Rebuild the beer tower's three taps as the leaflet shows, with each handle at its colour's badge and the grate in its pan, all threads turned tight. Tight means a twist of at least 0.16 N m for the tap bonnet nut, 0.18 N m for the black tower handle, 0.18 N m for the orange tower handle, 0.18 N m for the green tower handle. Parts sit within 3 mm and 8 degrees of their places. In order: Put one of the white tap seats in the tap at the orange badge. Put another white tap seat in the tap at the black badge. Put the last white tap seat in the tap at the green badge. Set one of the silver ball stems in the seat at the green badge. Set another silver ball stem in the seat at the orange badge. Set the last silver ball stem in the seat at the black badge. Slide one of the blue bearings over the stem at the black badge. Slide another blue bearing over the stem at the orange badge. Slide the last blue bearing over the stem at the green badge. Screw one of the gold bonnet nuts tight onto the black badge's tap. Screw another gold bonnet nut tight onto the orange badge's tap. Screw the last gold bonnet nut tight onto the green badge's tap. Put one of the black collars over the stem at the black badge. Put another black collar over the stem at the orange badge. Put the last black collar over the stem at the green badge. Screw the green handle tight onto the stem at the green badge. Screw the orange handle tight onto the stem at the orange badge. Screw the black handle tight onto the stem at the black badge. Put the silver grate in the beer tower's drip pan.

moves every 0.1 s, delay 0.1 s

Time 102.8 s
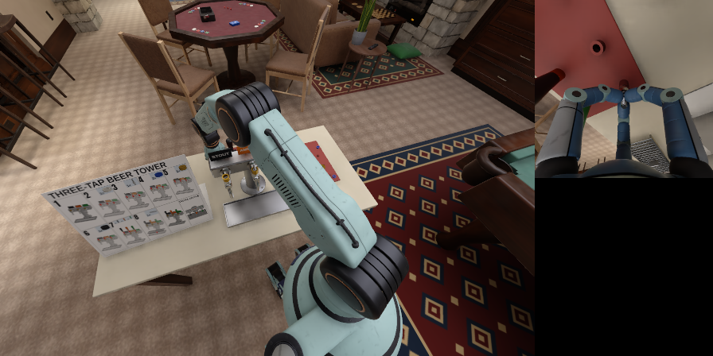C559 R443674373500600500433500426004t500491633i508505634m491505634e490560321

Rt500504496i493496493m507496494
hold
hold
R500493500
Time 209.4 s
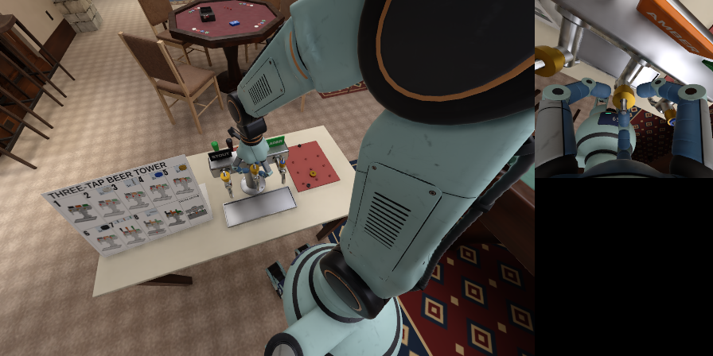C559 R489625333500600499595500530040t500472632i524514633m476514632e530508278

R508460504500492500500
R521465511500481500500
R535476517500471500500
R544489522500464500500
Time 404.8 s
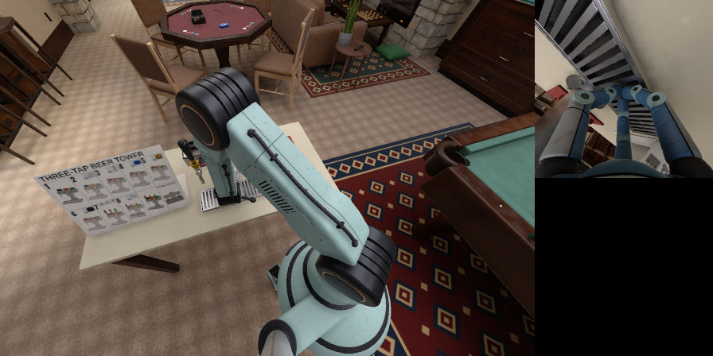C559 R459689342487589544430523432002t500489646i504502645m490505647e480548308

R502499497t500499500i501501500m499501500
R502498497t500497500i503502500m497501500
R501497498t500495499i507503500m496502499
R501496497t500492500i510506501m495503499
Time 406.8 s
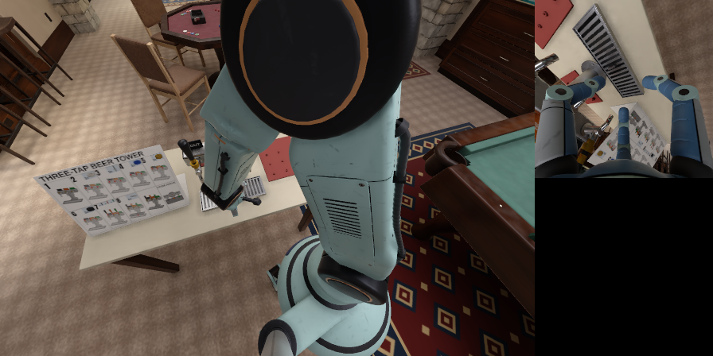C559 R466650319489593536432519430060t500462646i533519647m467519647e508514282

hold
hold
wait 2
R500500501
hold
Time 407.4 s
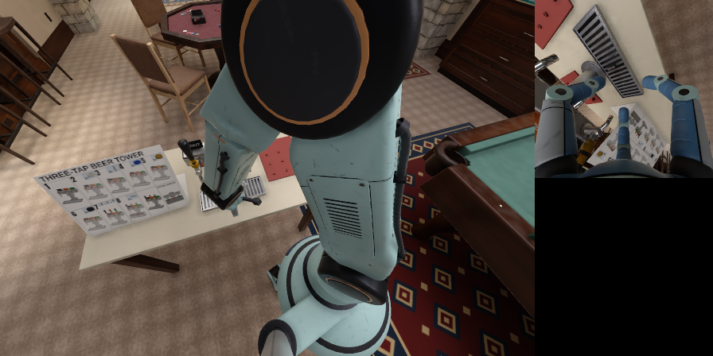C559 R467650319489593536432519430060t500462646i533519647m467519647e508514282

hold
hold
hold
hold
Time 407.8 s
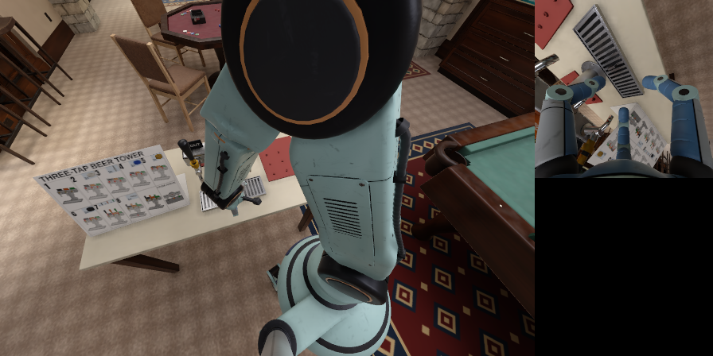C559 R467650319489593536432519430060t500462646i533519647m467519647e508514282

hold
hold
hold
hold
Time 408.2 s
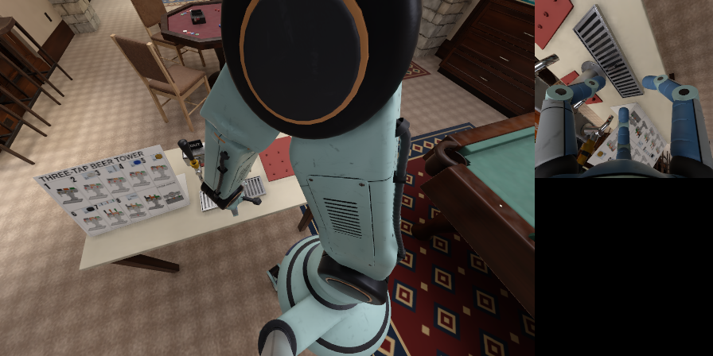C559 R467650319489593536432519430060t500462646i533519647m467519647e508514282

done
